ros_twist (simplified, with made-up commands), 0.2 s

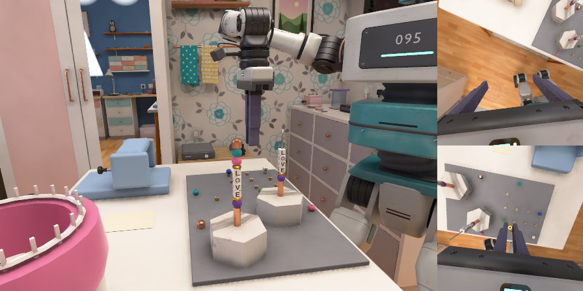R 414 -211 927, 1 0 -100, -49 -87 0, 13. L 355 234 1065, 0 0 -100, 0 -100 0, 128. Base. Camera 868 231 1078, -60 -76 -25, -78 63 -2

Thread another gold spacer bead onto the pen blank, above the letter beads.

right_twist: {linear: {x: 0.044, y: 0.151, z: 0.147}, angular: {x: 0.00, y: 0.00, z: 0.05}}
right_gripper: {position: 0.011}
left_twist: {linear: {x: 0.000, y: 0.000, z: 0.000}, angular: {x: 0.00, y: 0.00, z: 0.00}}
left_gripper: {position: 0.128}
cmd_vel: {linear: {x: 0.000, y: 0.000}, angular: {z: 0.00}}
